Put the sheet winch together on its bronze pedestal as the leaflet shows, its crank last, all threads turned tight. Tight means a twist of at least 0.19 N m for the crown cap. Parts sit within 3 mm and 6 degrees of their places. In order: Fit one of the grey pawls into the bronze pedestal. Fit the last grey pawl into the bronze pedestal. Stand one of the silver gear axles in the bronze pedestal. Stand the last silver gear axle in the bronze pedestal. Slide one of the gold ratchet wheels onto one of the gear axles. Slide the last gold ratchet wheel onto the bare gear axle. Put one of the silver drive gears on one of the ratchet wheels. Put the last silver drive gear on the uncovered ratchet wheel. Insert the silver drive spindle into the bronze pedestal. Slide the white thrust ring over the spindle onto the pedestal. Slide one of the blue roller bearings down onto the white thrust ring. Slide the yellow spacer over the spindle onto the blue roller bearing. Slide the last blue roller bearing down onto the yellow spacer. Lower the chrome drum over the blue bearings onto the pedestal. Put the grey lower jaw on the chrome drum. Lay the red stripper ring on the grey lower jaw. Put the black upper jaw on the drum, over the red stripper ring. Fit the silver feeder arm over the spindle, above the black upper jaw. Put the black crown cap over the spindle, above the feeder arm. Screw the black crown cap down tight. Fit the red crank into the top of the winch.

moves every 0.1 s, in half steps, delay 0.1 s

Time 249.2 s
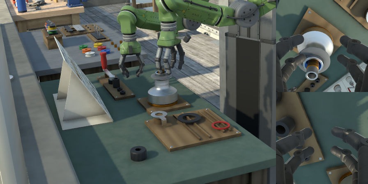C520 R482651731500600500600500502030t518477646i518523646m482523646r482478646e550601766 L525628662499600500447500415055t519535647i518464647m482465647r482535647e598584684

L574540398499448498500t500501500i500499500r500501500e530520488
L573550396499448498500
L573560396497448499500i500498500
L573562396497448499500m500499500
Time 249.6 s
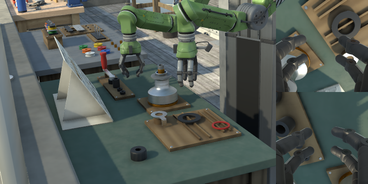C520 R482651731500600500600500502030t518477646i518523646m482523646r482478646e550602766 L539637641500600501481501402053t519534646i518466646m482466647r482534646e603589681

L571564397498448501500
L570562399498450501500
L562554412497458499500
L550542429497466499500
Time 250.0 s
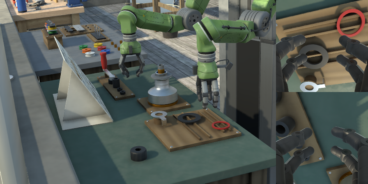C520 R482651731500600500600500502030t518477646i518523646m482523646r482478646e550602766 L553650619500600501517501401053t519534646i518466646m482466647r482534646e604594676

L534530451497476499500
L522518470498484501500
L511508488
hold
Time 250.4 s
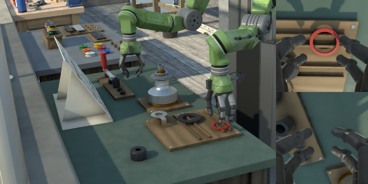C520 R482651731500600500600500502030t518477646i518523646m482523646r482478646e550602766 L560656610500600501532501405053t519534646i518466646m482466647r482534646e604596673

hold
hold
hold
hold
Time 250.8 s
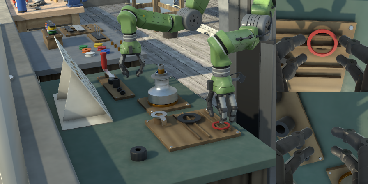C520 R482651731500600500600500502030t518477646i518523646m482523646r482478646e550602766 L560656610500600500532500405053t519534646i518466646m482466647r482534646e604596673

L499500503
hold
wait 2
Re500490500 L499504498e496488495
L497512497499498498500e496490493
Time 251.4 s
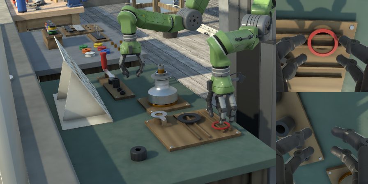C520 R482651731500600500600500502030t518477646i518523646m482523646r482478646e550601766 L559657610500600500532500405053t519534646i518466646m482466647r482534646e604595673

L497516497e496498495
Re500502500 L500520500500500500500e499510498
L502516499
L503514501
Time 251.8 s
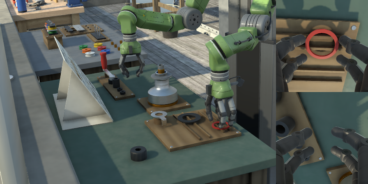C520 R482651731500600500600500502030t518477646i518523646m482523646r482478646e550601766 L559660609500600500533500406053t519534646i518466646m482466647r482534646e603596672

L501508502
hold
hold
Lt500498500i500502500m500503500r500497500
Lt500492500i500508500m500508500r500492500
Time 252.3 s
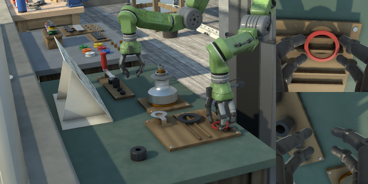C520 R482651731500600500600500502030t518477646i518523646m482523646r482478646e550601766 L559662609500600500533500406052t519534646i518466646m482466647r482534646e603596672

Lt500488500i500512500m500512500r500488500
Lt500489500i500512500m500511500r500489500
Lt500500499i500502499m500503499r500498499
Lt500495498i500510497m500510497r500491497
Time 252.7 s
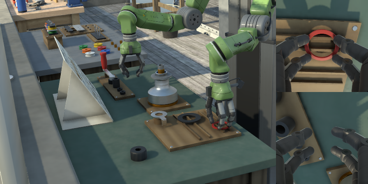C520 R482651732500600500600500502030t518477646i518523646m482523646r482478646e550601766 L559661609500600500533500406038t519526647i518472647m482474647r482527647e603596672

L503504501t499493498i500512497m500512497r500488497
Lt499491498i500513497m500513497r500486497
Lt500490498i500515496m500514496r500485496
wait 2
L503498501
L503490501
L500474506
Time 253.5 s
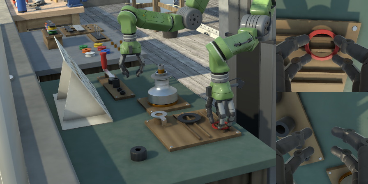C520 R482651731500600500600500502030t518477646i518523646m482523646r482478646e550601766 L559661609500600500533500406038t519526647i518472647m482474647r482527646e603596672

L494458513
L483446531500498500500
L467438549500496500500
L453432570500494500500
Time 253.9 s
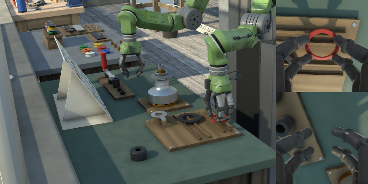C520 R482651731500600500600500502030t518477646i518523646m482523646r482478646e550601766 L556652613500600500534500406038t519526647i518472647m482474647r482527646e603593675

L443430588500492500500
L436432599502492499500
L430432603502492499500
L429430605502492499500
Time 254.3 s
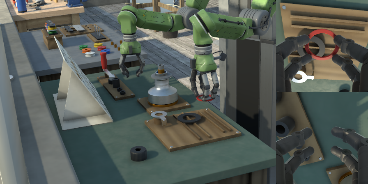C520 R482651731500600500600500502030t518477646i518523646m482523646r482478646e550601766 L544638631500600499539499408038t519526647i518472647m482474647r482527646e602590680

L429432605503492501500
L431440605503492501500e470468512
Re500496500 L431448605502492499500e466456513
L430460607502492499500
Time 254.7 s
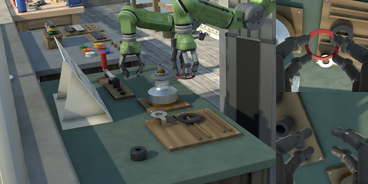C520 R482651731500600500600500502030t518477646i518523646m482523646r482478646e550600766 L530624653500600499544499410038t519526647i518472647m482474647r482527646e596583683

L431474605503492501500
L440486593503494501500
L450494578503494501500
L464502556501496502500
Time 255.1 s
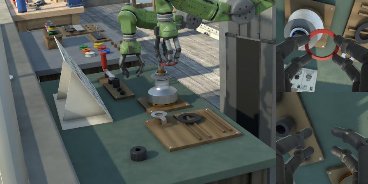C520 R482651732500600500600500502030t518477646i518523646m482523646r482478646e550600766 L517620674501600500548499412038t519526647i518472647m482474647r482527646e588581686

L476508537
L492518520
L498526507
L503532501
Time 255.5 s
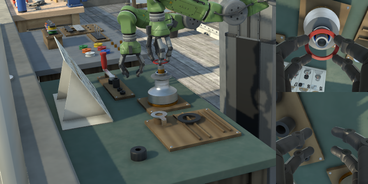C520 R482651732500600500600500502030t518477646i518523646m482523646r482478646e550600766 L512623681501600499549499413038t519526647i518472647m482474647r482527646e585583688

L502532499
L502526499
L502516499
L504506499
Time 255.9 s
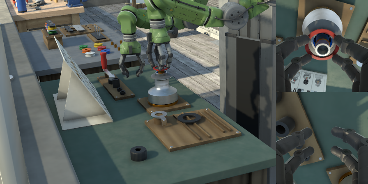C520 R482651731500600500600500502030t518477646i518523646m482523646r482478646e550600766 L512629680500600500549500413038t519526647i518472647m482474647r482527646e586587688

hold
hold
L503500501500498500500
hold
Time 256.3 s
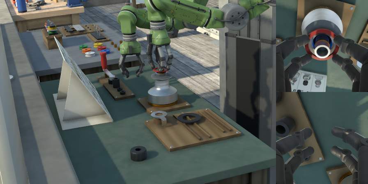C520 R482651732500600500600500502030t518477646i518523646m482523646r482478646e550600766 L512629680500600500550500413038t519526647i518472647m482474647r482527646e586587688

L502498499500500500500
L502498499
hold
L502502499
L499504498
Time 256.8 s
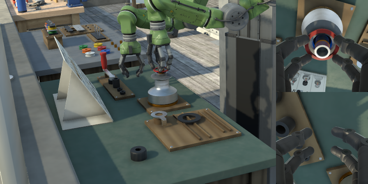C520 R482651732500600500600500502030t518477646i518523646m482523646r482478646e550600766 L512629680500600500550500413038t519526647i518472647m482474647r482527646e586587688

L500506500
L502506499
L503508501
L502510499
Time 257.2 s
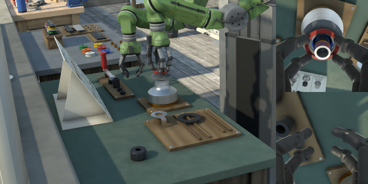C520 R482651732500600500600500502030t518477646i518523646m482523646r482478646e550600766 L512631680500600500550500413038t519526647i518472647m482474647r482527646e586588688

L503512501
L504514499
hold
hold
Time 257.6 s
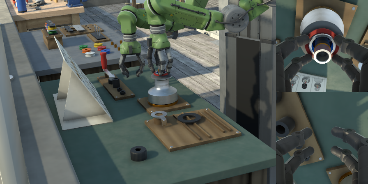C520 R482651732500600500600500502030t518477646i518523646m482523646r482478646e550600766 L512634680500600500550500413038t519526647i518472647m482475647r482526646e586589688

L503500501
hold
Lt499491497i500515496r500486496
Lt499494498i500511497m500509497r500490497
Lt499500499i500503499m500500499r500499499
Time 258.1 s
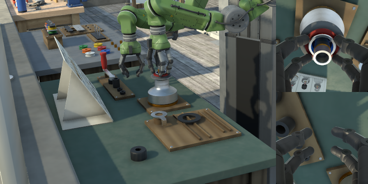C520 R482651732500600500600500502030t518477646i518523646m482523646r482478646e550600766 L512634680500600500550500413039t519526647i518472647m482475646r482527646e586589688

Lt499505500i500497500m500494500r500504500
Lt500505500i500496500m500493500r500505500
Lr500505500
Li500498500
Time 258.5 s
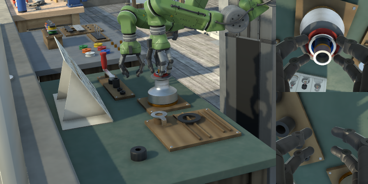C520 R482651732500600500600500502030t518477646i518523646m482523646r482478646e550600766 L512634680500600500550500413046t519531646i518469646m482469646r482531646e586589688

Lr500501500
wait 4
L504498499
hold
hold
hold
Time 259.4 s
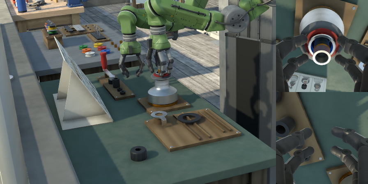C520 R482651732500600500600500502030t518477646i518523646m482523646r482478646e550600766 L512634680500600500550500413047t519531646i518469646m482468646r482532646e586589688

L503492501
L503482501
L503466501
L502452499t500503500i500497500m500497500r500503500
L504442494500506500500t500509500i500491500m500491500r500509500
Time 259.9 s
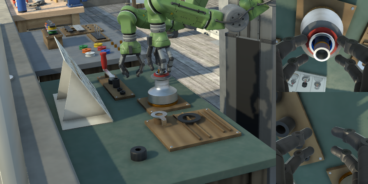C520 R482651732500600500600500502030t518477646i518523646m482523646r482478646e550600766 L512629680500600500550500413047t519532646i518468646m482468646r482532646e586586688

Re500502500 L510444484500514500500t500514500i500486500m500486500r500514500e501452496
L517456467500532500500t500517500i500483500m500483500r500517500
L525470448500550500500i500487500
L537488427500572500500m500493500
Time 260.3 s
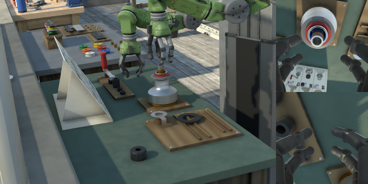C520 R482651732500600500600500502030t518477646i518523646m482523646r482478646e550600766 L514619675500600500535500406080t519548647i518453647m482453646r482547647e588578686

L544500410500590500500
L547518398499600498500
L548532396499602498500
L550552395498604501500
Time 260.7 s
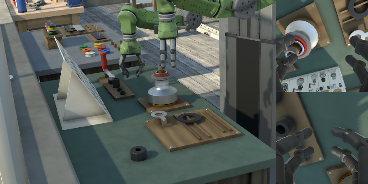C520 R482651731500600500600500502030t518477646i518523646m482523646r482478646e550600766 L522620656500600501472501404088t519552646i518448647m482449646r482551646e593575681

L549566398498602501500
L544580408498594501500
L538584422498580501500
L528588443498560501500
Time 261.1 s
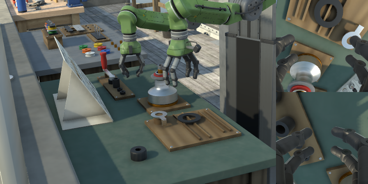C520 R482651731500600500600500502030t518477646i518523646m482523646r482478646e550600766 L531635636500600501417501445088t519552646i518448647m482449646r482551646e595578677

L519586462498540501500
L510576480498522501500
L504560494
L501542502
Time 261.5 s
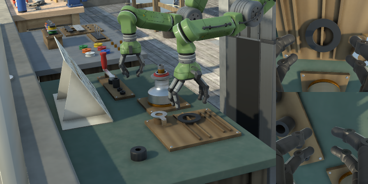C520 R482651731500600500600500502030t518477646i518523646m482523646r482478646e550600766 L534651628501600501405501468088t519552646i518448647m482449646r482551646e595583674

L501524502
L501510502
hold
L501500502
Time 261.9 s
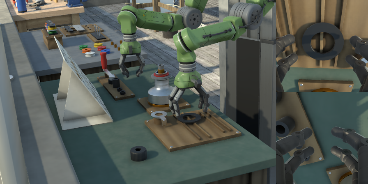C520 R482651731500600500600500502030t518477646i518523646m482523646r482478646e550600766 L534656628500600500405501467088t519552646i518448647m482449646r482551646e595585675

hold
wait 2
Re497512499 L501506502e500514500
L498512501e500516500
L500520500e497512499
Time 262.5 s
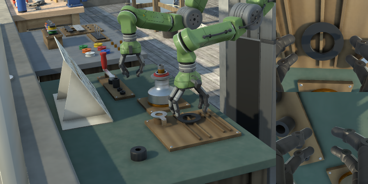C520 R482651731500600500600500503030t518477646i518523646m482523646r482478646e550602766 L534657629500600500405500467088t519552646i518448647m482449646r482551646e595587675

L500520500
L501524502
L500520500499500503500
L503512501
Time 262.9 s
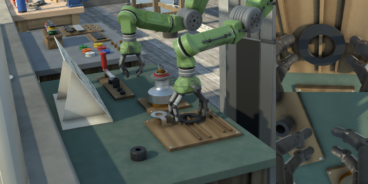C520 R482651731500600500600500502030t518477646i518523646m482523646r482478646e550602766 L533662628500600500405500467088t519552646i518448647m482449646r482551646e594588674

hold
L503498501500500500500
Lt500495500i500503500m500503500r500496500
Lt500490500i500508500m500509500r500491500
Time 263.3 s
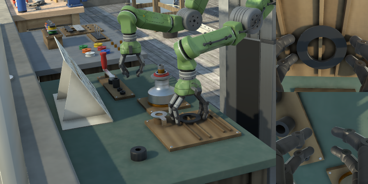C520 R482651731500600500600500502030t518477646i518523646m482523646r482478646e550602766 L534663628500600500405500467088t519552646i518448647m482449646r482551646e595588674

Lt500488500i500512500m500512500r500488500
Lt500499500i500503500m500503500r500497500
Lt500497500i500508500m500509500r500492500
Lt500491499i500515499m500517499r500484499
Lt500487499i500519498m500520498r500480498
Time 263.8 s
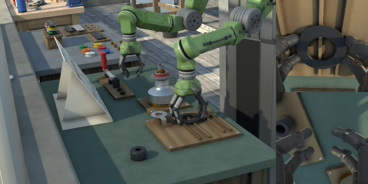C520 R482651731500600500600500502030t518477646i518523646m482523646r482478646e550602766 L534663628500600500405500467071t519544647i518457647m482456647r482543646e595588674

hold
hold
L501492502
L499480504
L496462514500498500500
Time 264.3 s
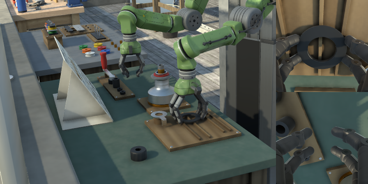C520 R482651731500600500600500502030t518477646i518523646m482523646r482478646e550602766 L534661629500600500405500467069t519542647i518457647m482457647r482543647e595588675

L492444526500494500500
L485426543500492500500
L478412556500490500500
L472404568500486500500
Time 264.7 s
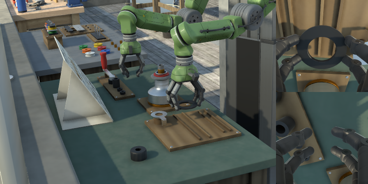C520 R482651731500600500600500502030t518477646i518523646m482523646r482478646e550602766 L530647637499600499407499462069t519542647i518457647m482457647r482543647e596584678

L469402578502484499500
L466400583502484499500
L466404583502484499500
L466414583502484499500
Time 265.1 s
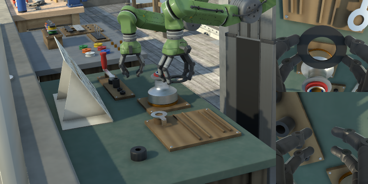C520 R482651731500600500600500502030t518477646i518523646m482523646r482478646e550602766 L524627653499600499412499452069t519542647i518457647m482457647r482543647e595578682

L468430582502484499500
L468452582502484499500
L469470578502484499500
L472490570502486499500
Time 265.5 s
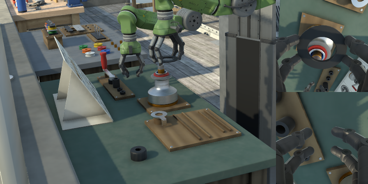C520 R482651731500600500600500502030t518477646i518523646m482523646r482478646e550602766 L517616670499600500419499442069t519542647i518457647m482457647r482543647e590573685

L476508561500488500500
L483530545500490500500
L489546531
L496556514503496501500
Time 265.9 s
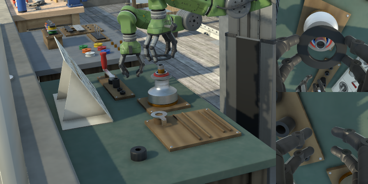C520 R482651732500600500600500502030t518477646i518523646m482523646r482478646e550602766 L513621680500600499423500436069t519542647i518457647m482457647r482543647e587577688

L500556506
L503542501
L503524501
L502510499
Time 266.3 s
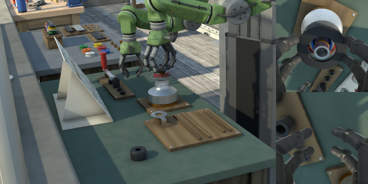C520 R482651731500600500600500502030t518477646i518523646m482523646r482478646e550602766 L512630681500600500423500436069t519542647i518457647m482457647r482543647e588582688

hold
hold
hold
L504502501
L506506498
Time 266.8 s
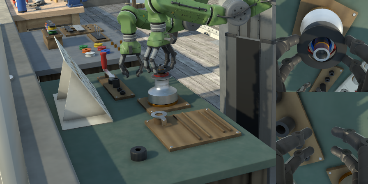C520 R482651732500600500600500502030t518477646i518523646m482523646r482478646e550602766 L512631681500600500423500436069t519542647i518457647m482457647r482543647e588582688

L506510498
L504512499
L503512501
L501510502
